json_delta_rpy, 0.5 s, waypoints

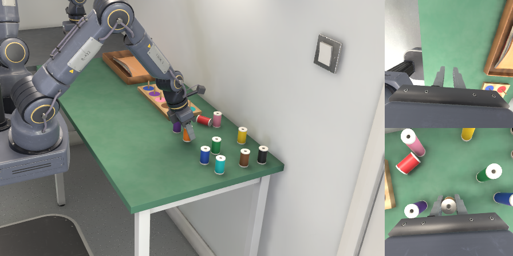R 551 -237 812, 37 -3 -93, -8 -100 0, 28. L 351 349 933, 0 0 -100, 100 0 0, 20. Base. Camera -162 -1472 1617, 44 76 -48, 88 -48 6

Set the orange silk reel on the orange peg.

{"right": {"position": {"x": 1.3, "y": 5.5, "z": 44.4}, "rotation": {"roll": 0.0, "pitch": 0.0, "yaw": 0.5}, "grip": 0.21}, "left": {"position": {"x": -0.1, "y": 0.1, "z": 0.0}}, "base": {"forward": 0.1, "left": 0.1, "turn_left": 0.0}}
